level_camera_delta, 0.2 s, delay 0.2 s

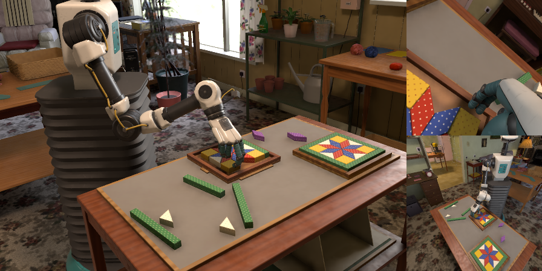R 54 597 1153, -6 99 9, 58 10 -81, 50, tips 16 14 125, 24 79 125, 7 79 125, -10 40 66, -21 39 59. Base. Camera 656, -2 41 91, 100 5 0

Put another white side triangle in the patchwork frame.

R495487448493496495498t499501500i500499500m500499500r500500500l500500499 B500500500
